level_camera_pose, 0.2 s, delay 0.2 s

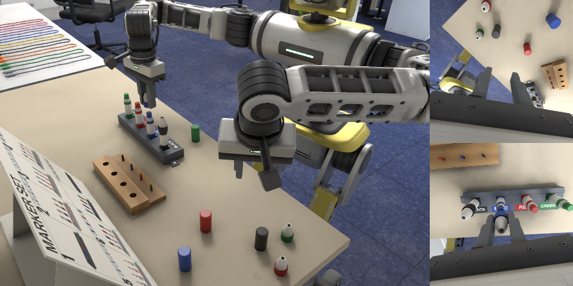R -178 458 852, 0 100 1, -74 -1 67, 24. L 69 392 476, 4 92 38, -99 0 11, 35. Base. Camera 601, 0 57 82, 100 -1 0
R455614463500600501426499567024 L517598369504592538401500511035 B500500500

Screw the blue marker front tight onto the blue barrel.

R455618463500600500426500567014
